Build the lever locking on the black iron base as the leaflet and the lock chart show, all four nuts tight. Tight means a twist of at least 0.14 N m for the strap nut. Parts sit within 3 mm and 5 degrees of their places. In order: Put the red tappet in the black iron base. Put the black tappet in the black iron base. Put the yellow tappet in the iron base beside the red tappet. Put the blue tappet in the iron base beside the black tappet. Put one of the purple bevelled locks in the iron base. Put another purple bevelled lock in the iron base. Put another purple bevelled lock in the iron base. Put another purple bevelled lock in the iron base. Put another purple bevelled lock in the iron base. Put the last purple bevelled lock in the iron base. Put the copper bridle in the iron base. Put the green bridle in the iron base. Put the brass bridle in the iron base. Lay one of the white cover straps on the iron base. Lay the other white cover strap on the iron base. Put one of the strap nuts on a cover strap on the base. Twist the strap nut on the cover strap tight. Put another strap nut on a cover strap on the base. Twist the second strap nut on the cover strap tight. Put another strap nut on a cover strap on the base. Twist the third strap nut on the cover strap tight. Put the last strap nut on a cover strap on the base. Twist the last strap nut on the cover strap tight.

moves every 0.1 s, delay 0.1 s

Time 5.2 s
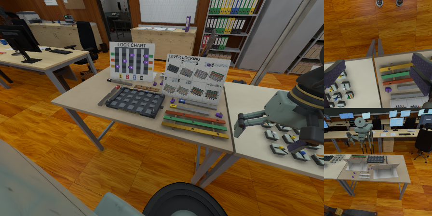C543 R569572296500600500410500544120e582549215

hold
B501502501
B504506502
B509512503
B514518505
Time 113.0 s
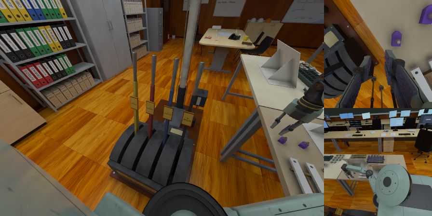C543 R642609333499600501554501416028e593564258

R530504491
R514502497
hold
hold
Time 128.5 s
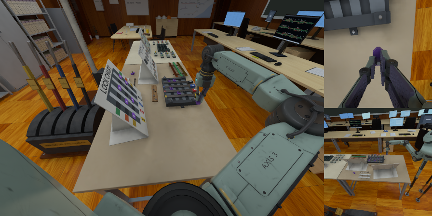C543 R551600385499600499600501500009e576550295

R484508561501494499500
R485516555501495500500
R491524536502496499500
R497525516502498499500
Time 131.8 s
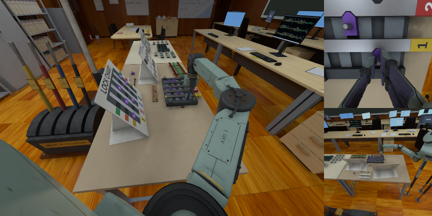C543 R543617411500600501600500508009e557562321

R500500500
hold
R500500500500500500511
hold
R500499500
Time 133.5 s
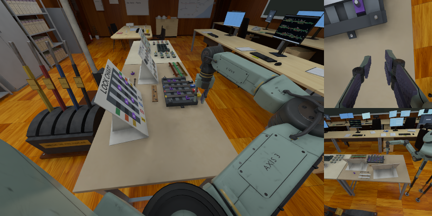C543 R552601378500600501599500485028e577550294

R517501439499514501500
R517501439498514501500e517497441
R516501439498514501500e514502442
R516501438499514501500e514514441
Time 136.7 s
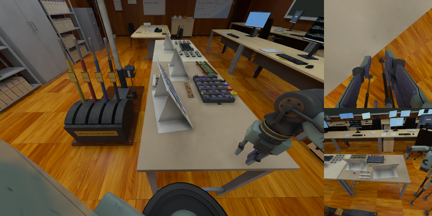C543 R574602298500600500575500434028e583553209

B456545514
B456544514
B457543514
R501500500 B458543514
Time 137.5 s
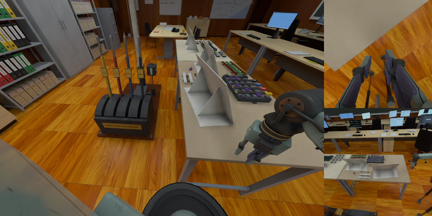C543 R574602299500600500575500434028e583553209

B469533510
B472529510
B474526509
B478523507
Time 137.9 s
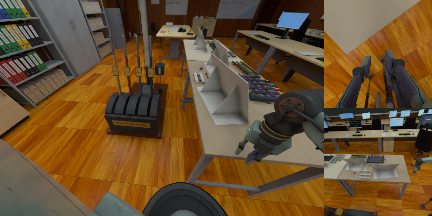C543 R574602299500600500575500434028e582553209

B482519506
B486515505
B490510503
B494506502
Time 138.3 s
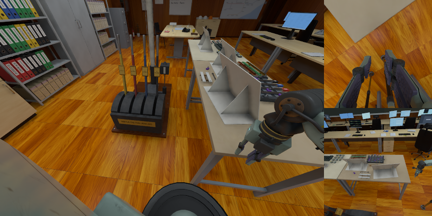C543 R574602299500600500575500434028e581553209

hold
hold
hold
hold
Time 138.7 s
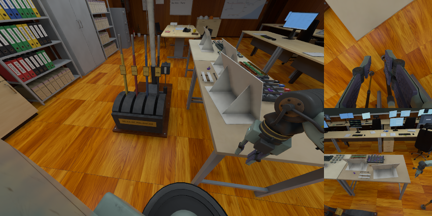C543 R574602299500600500575500434028e580553209

hold
B501500500
B504501501
B509504502
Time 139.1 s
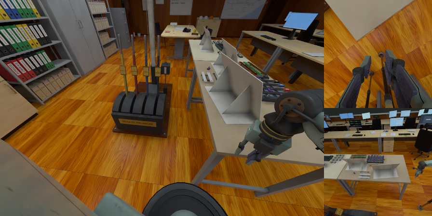C543 R574602299500600500575500434028e580553209

B515506504
B522509505
B528511506
B533513507
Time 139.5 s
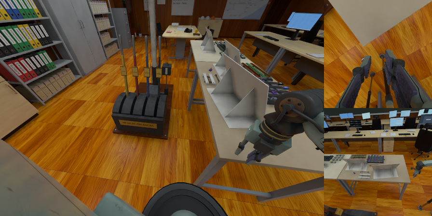C543 R574602299500600501575500434028e580553207

B539515509
B543517510
B548519511
B553520512
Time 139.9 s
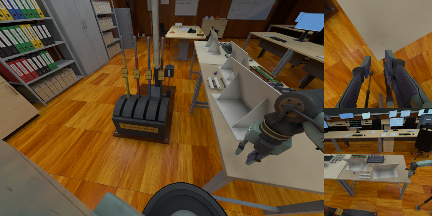C543 R574602299500600500575500434028e580553206

B557522513
B560523514
B562524514
B564525514
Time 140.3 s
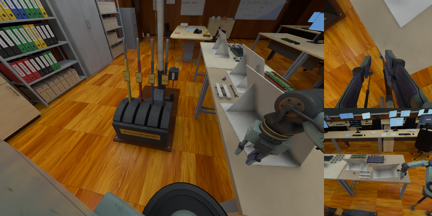C543 R574602298500600500575500434028e580553205

B568527515
B570528516
B571529517
B569528516
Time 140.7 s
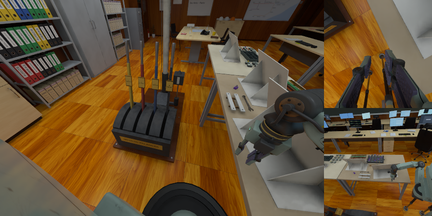C543 R574602298500600500575500434028e580553204

B571528516
B569527515
B568527516
B567526515
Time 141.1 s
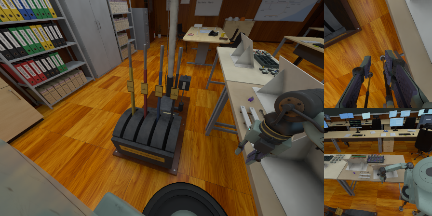C543 R574602298500600500575500434028e580553205

B566526515
B563525514
B559524514
B555522513
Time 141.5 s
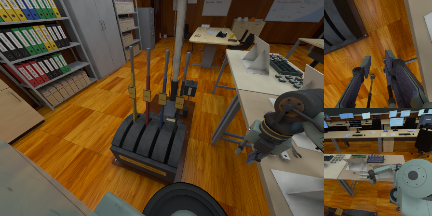C543 R574602298500600500575500434028e580553205

B552520512
B547518511
B542516509
B538515508
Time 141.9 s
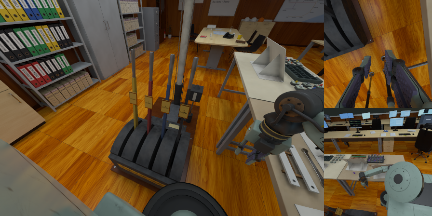C543 R574602299500600500575500434028e580553206

B533513507
B527511507
B522508505
B516506504
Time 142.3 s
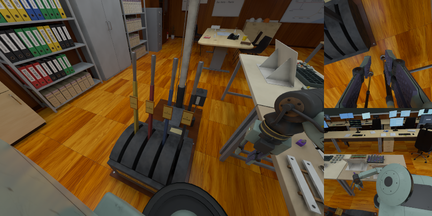C543 R574602298500600500575500434028e580553207

B510503502
hold
hold
hold
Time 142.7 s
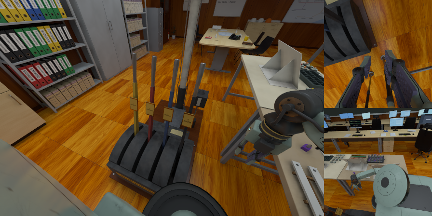C543 R574602299500600500575500434028e580553209

hold
hold
hold
R502499501
R510499508500501500500
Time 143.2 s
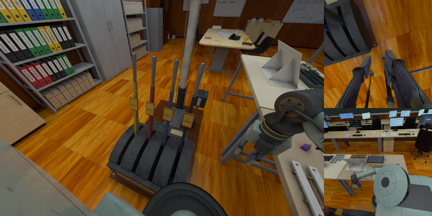C543 R574602299500600500575500434028e580553209

R521500516501502499500
R534502526501503499500
R545504534502504498500
R551505539502505498500
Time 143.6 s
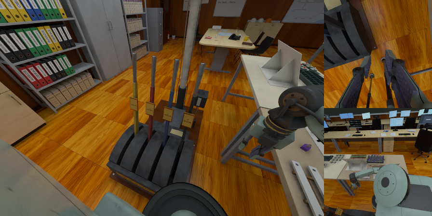C543 R582602305501600501574500432028e583553214

R551505539503506497500
R552505540503507496500
R551505539503507496500
R551505539503507496500
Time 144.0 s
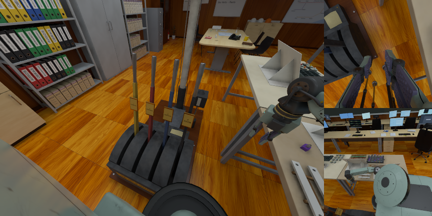C543 R604604321503600504568500426028e589554230

R553505539503507496500
R554505533503507496500
R557505524503507495500
R561505507503507495500
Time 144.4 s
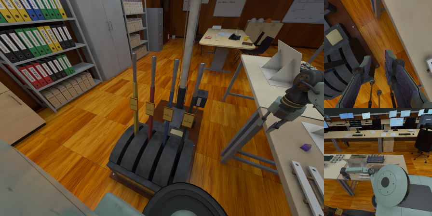C543 R625606337507600506560501420028e592557248

R561505491503507495500
R558505476503507496500
R556505466502507496500
R553505461502506496500
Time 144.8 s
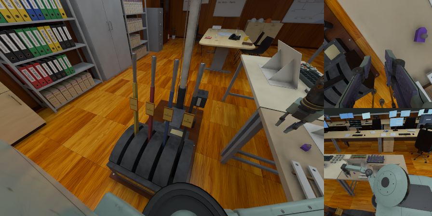C543 R650608335513599508552501414028e592560255

R547505464502504496500
R537504471501503497500
R526503480
R514501490
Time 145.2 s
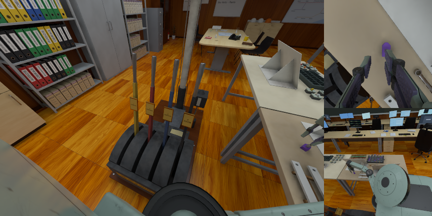C543 R669610320517598510546501411028e593563254

R505500497
hold
hold
R500512500
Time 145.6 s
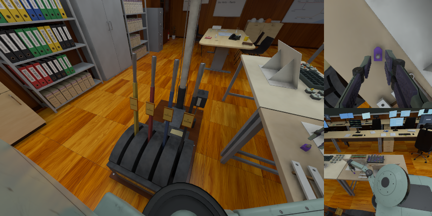C543 R673611318518598510546500411028e593563255

R500523500
R501526500
R502518501
R501510501
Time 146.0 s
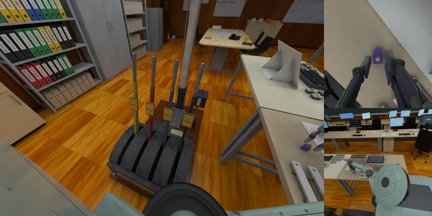C543 R673618318518598509546500411028e594567253

hold
hold
hold
R500500500500500500472
hold
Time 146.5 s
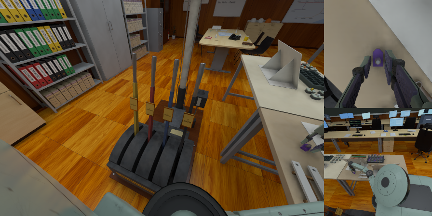C543 R673620318518598509546500411028e594568253

hold
hold
hold
hold
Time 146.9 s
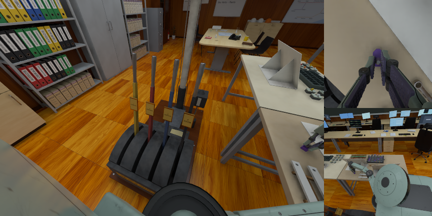C543 R673620318518598509546500411011e594568253

hold
hold
hold
hold
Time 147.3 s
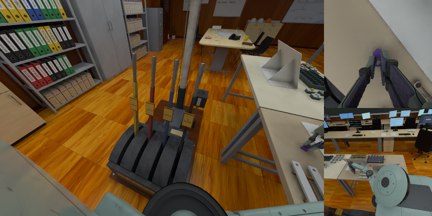C543 R673620318518598509546500411010e594568253

hold
hold
R497491503
R491483507
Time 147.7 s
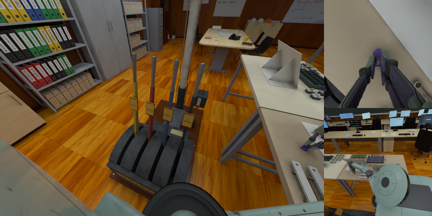C543 R673620318518598509546500411010e594568253

R478478516
R466479525
R458483532500499501500
R453488534500496501500
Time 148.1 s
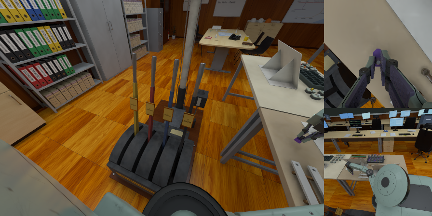C543 R663612326519598509546500411010e593563252

R450490535500488501500
R450490531500480501500
R446490519500473501500e500499488
R443491503500469500500
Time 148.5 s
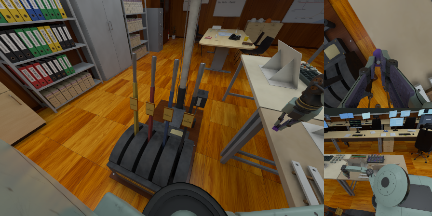C543 R641607340516598513563500423010e592559252

R445493485500467501500
R448495472500465501500
R450496465500463501500
R450496463500462501500
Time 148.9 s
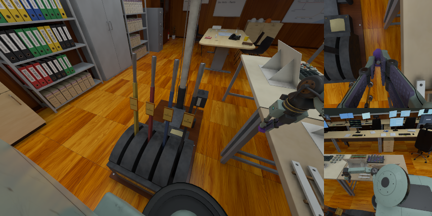C543 R619605333509598519592499461010e591559237

R450496462499463501500
R451496462499463501500
R451496462499465502500
R452496463499467502500
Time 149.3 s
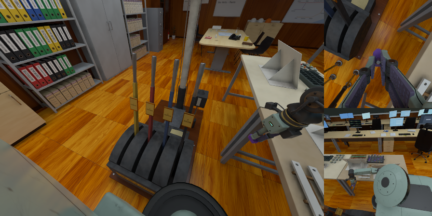C543 R598603317499598521599498513010e588563219

R452496463499470501500
R455496465500474501500
R465497472500481501500
R476498481499488501500
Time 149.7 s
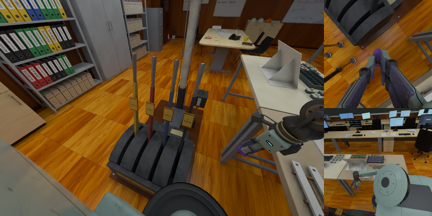C543 R578602303491598518587499550010e583568206

R488499490499494501500
hold
R500499500
hold
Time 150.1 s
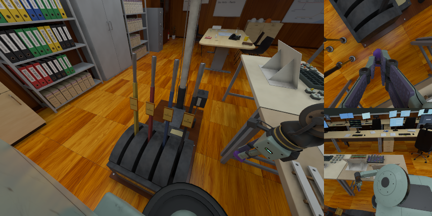C543 R574601299489598517582500557010e581570203

hold
B496499498
B491497495
B484496491
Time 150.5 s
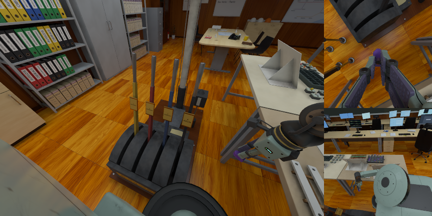C543 R574601299489598516582500557010e581569203

B478494487
B471493483
B465491480
B458489476
